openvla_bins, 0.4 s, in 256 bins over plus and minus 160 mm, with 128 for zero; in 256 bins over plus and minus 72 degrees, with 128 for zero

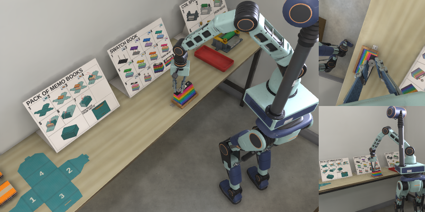R 104 -94 1656, 0 66 75, -99 -8 6, 24. Base. Camera 1292, -1 -65 -76

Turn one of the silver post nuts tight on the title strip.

128 128 128 128 131 132 22 128 128 128
